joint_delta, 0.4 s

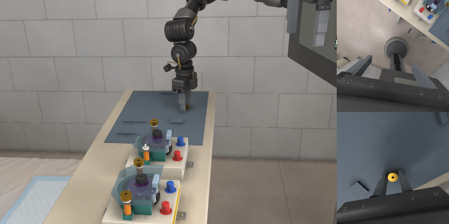R joints 92 60 -123 114 -61 -12 2, 407 -410 14, 0 0 -100, -65 -76 0, 31. L joints 143 27 -83 144 -59 51 -135, 256 142 403, 0 0 -100, 0 -100 0, 110. Torso joints 828. Base. Camera 684 932 623, -14 -90 -42, -98 18 -4

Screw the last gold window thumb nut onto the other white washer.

R506498502505494503502469 B500500500
